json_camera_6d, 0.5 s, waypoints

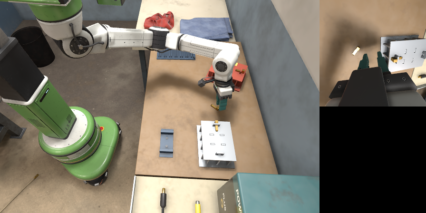R 281 -7 869, 15 73 67, 9 67 -74, 28. Base. Camera 823, -3 -56 -83
{"arm": {"position": [0.281, -0.007, 0.869], "rotation": [0.984, -0.174, -0.038, 0.089, 0.666, -0.741], "gripper": 0.028}, "base": [0.000, 0.000, 0.000]}

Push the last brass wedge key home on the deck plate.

{"arm": {"position": [0.294, -0.019, 0.896], "rotation": [0.834, 0.172, -0.525, -0.490, 0.671, -0.557], "gripper": 0.028}, "base": [0.000, 0.000, 0.000]}
